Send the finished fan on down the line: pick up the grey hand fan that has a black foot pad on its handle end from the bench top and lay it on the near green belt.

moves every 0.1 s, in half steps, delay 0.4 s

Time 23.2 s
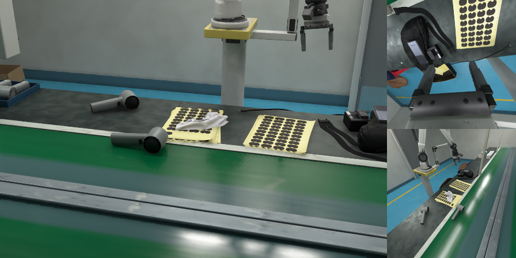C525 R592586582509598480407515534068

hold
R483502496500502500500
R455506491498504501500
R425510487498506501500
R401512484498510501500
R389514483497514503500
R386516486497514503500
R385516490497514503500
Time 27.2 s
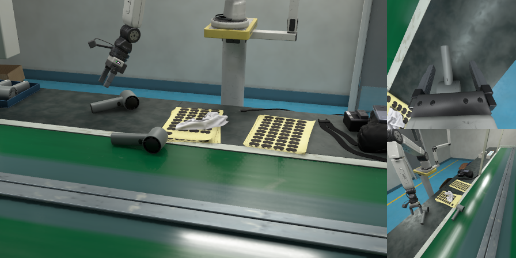C525 R418627621451583472460507591068

R495548464500498500500
R495568462
R499576473
R500562485
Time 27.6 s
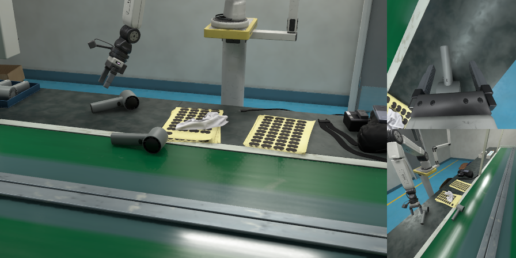C525 R418629620451583472460507591068

R499540496500500502460
R500520500500500502460
R502508500500500500460
R500500500500500500466
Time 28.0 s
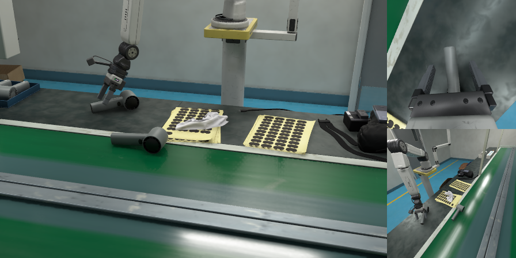C525 R418643614452583472459507591068

R500500500
hold
hold
hold
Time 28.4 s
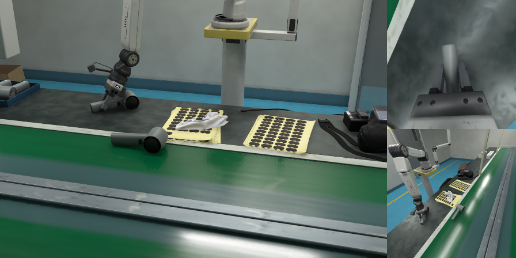C525 R418646614451583472459507591026

hold
R500476500
R501450496
R507430489
R510426484
R509450488
hold
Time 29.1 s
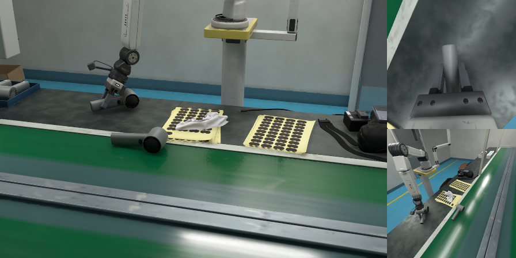C525 R418641614451582472459507591026

hold
hold
R500498500500500498500
R503496497500498498500
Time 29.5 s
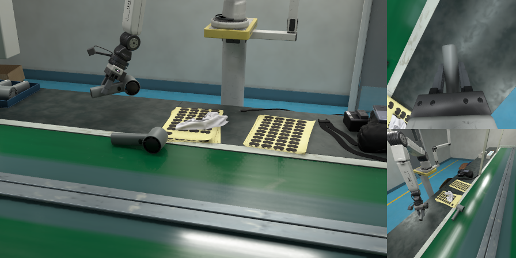C525 R419631612451582472459507591026

R515490473500488500500
R534484447499478504500
R548480423497470505500
R560478410497464505500
R564478401495462503500
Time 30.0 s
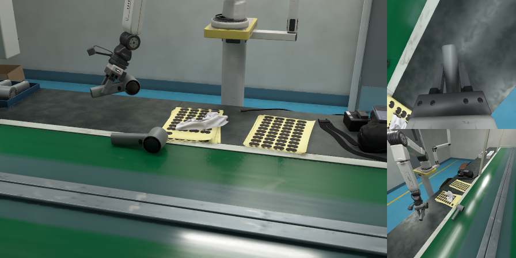C525 R420631611452583471458507590026

R565480399495462503500
R564484401495462503500
R565486403497464503500
R566488401498466501500
